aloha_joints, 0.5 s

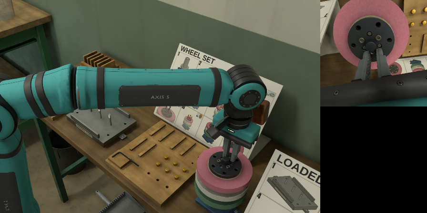R joints 57 2 92 0 85 -45, 399 -523 1008, 0 0 -100, 21 98 0, 13. Base. Camera -211 -608 1644, 70 34 -62, 44 -90 0
[0.998, 0.039, 1.610, 0.001, 1.487, -0.782, 0.12, 0.000, 0.000, 0.000]

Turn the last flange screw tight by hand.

[0.996, 0.036, 1.614, -0.001, 1.486, -1.115, 0.09, 0.000, 0.000, 0.000]
